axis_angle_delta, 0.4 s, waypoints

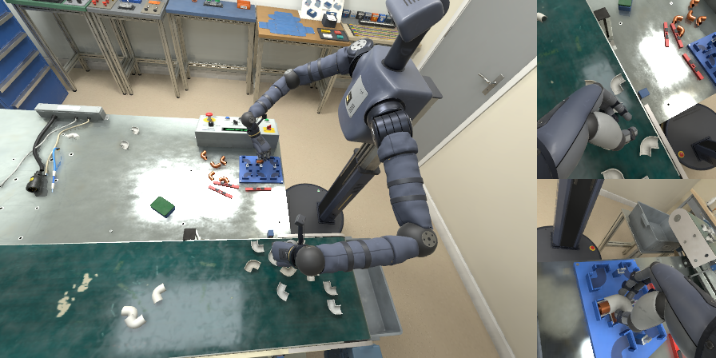R 435 -27 72, 0 0 -100, -77 64 0, 21, tips 15 28 125, 24 63 125, 7 63 125, -10 41 64, -21 39 58. L 342 502 247, -43 -44 -79, -89 4 46, 5, tips 15 -33 124, 15 -61 126, 7 -44 74, -10 -40 66, -21 -39 59. Base. Camera 506 752 1011, -9 -56 -83, -99 -2 13

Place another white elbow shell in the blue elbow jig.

right position: 0.1 0.0 0.0; rotation: -0.20 0.14 -0.97 0.1; gripper: 1.8; thumb: 0.0 0.1 0.0; index: 0.0 0.0 0.0; middle: 0.0 -0.1 0.0; ring: 0.0 0.0 -0.1; little: 0.0 0.0 0.0
left position: 4.5 3.2 -4.9; rotation: 0.83 -0.31 0.46 28.5; gripper: 0.4; thumb: 0.0 0.0 0.0; index: 0.0 0.0 0.0; ring: 0.0 0.0 0.0; little: 0.0 0.0 0.0
base: 0.0 0.0 0.0
